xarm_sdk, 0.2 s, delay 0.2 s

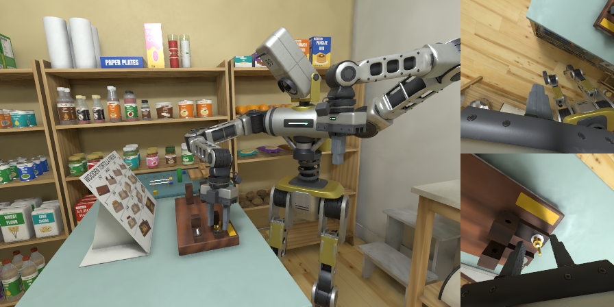R 490 -121 72, 14 1 -99, -7 100 0, 46. L 380 200 287, 0 0 -100, -48 -88 0, 0. Base. Camera 1028 321 439, -80 -57 -20, -57 82 -4
right.set_servo_cartesian([489.7, -121.3, 71.6, -179.9, 8.0, -176.1])
right.set_gripper_position(354)
left.set_servo_cartesian([379.6, 200.1, 287.5, -179.8, 0.0, -28.4])
left.set_gripper_position(0)
base.move(0.0, 0.0, 0.0)

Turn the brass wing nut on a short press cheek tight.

right.set_servo_cartesian([485.7, -109.3, 73.1, -180.1, 0.5, -176.1])
left.set_servo_cartesian([379.7, 200.1, 287.4, -179.9, 0.0, -28.4])
